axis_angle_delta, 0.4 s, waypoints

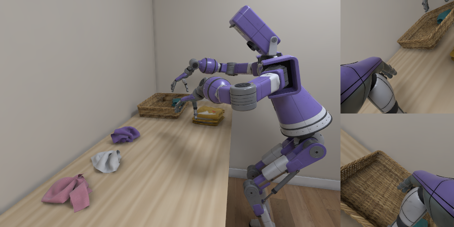R 655 -306 973, 0 0 -100, 100 9 0, 96, tips 15 -10 123, 21 104 125, 4 104 125, -12 105 121. L 501 158 943, 16 -7 -98, -89 42 -17, 96, tips 15 12 123, 21 -106 124, 4 -107 125, -13 -107 121. Base. Camera 252 1339 1333, 27 -91 -30, -96 -27 -3

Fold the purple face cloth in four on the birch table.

right position: 0.0 0.0 0.0; thumb: 0.0 0.0 0.0; index: 0.0 0.0 0.0; middle: 0.0 0.0 0.0
left position: 0.0 0.0 0.0; rotation: -0.08 -0.70 0.71 0.1; thumb: 0.0 0.0 0.0; index: 0.0 -0.1 -0.1; middle: 0.0 0.0 0.0; ring: 0.0 0.0 0.0
base: 0.0 6.9 0.2
